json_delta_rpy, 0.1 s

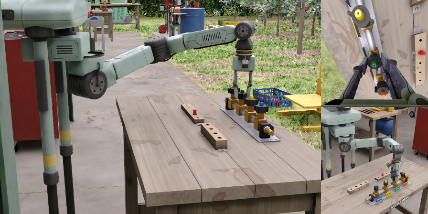R 819 128 113, 0 0 -100, -99 11 0, 33. Base. Camera 473 -1619 518, 1 97 -26, 100 -1 -1

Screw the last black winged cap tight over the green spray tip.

{"arm": {"rotation": {"roll": 0.0, "pitch": 0.0, "yaw": -11.2}, "grip": 0.19}}
